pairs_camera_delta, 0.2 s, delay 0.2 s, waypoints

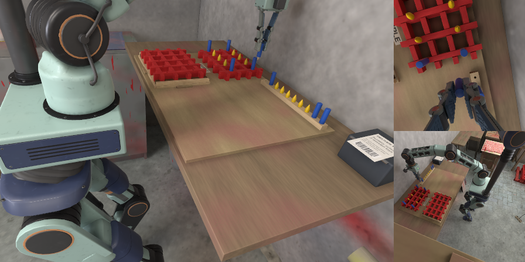R 236 -316 893, -9 80 59, 92 -15 35, 15. Base. Camera 1273, 10 -80 -59

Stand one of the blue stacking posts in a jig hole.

position x=-47 y=-13 z=+9 rotation rx=+0.1 ry=+0.0 rz=+0.5 grip=-14 | base forward=+0 left=+0 turn_left=+0.0
